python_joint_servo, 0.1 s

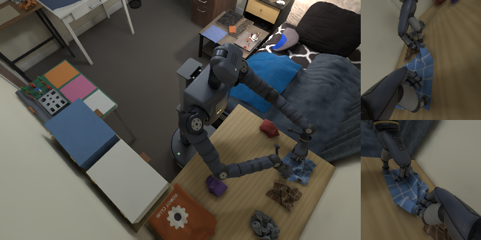R joints 50 13 -64 75 25 -57 37, 633 12 33, 8 3 -100, 92 37 9, 0, tips 18 48 121, 18 61 126, 4 52 123, -13 52 122, -28 53 109. L joints 49 22 -41 48 78 -63 -69, 657 177 -5, 9 -2 -100, -35 94 -5, 26, tips 15 -29 123, 21 -70 125, 4 -69 125, -13 -69 122, -28 -71 109. Torso joints 720. Base. Camera 301 -566 1310, -29 33 -90, 79 62 -3
right.servo_j([0.871, 0.227, -1.113, 1.315, 0.436, -0.993, 0.640])
right.gripper.move(0.000)
right.move_thumb(0.018, 0.048, 0.121)
right.move_index(0.018, 0.061, 0.126)
right.move_middle(0.004, 0.052, 0.123)
right.move_ring(-0.013, 0.052, 0.122)
right.move_little(-0.028, 0.053, 0.109)
left.servo_j([0.858, 0.378, -0.710, 0.843, 1.359, -1.092, -1.213])
left.gripper.move(0.026)
left.move_thumb(0.015, -0.029, 0.123)
left.move_index(0.021, -0.070, 0.125)
left.move_middle(0.004, -0.069, 0.125)
left.move_ring(-0.013, -0.069, 0.122)
left.move_little(-0.028, -0.071, 0.109)
torso.move(0.720)
base.move(0.000, 0.000, 0.000)

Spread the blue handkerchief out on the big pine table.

right.servo_j([0.871, 0.227, -1.112, 1.312, 0.438, -0.992, 0.639])
right.move_thumb(0.019, 0.071, 0.108)
right.move_index(0.020, 0.040, 0.118)
right.move_middle(0.004, 0.050, 0.121)
left.servo_j([0.856, 0.375, -0.710, 0.832, 1.360, -1.090, -1.222])
left.gripper.move(0.000)
left.move_thumb(0.017, -0.053, 0.115)
left.move_index(0.020, -0.057, 0.122)
left.move_middle(0.004, -0.062, 0.123)
left.move_ring(-0.013, -0.066, 0.122)
left.move_little(-0.028, -0.069, 0.109)
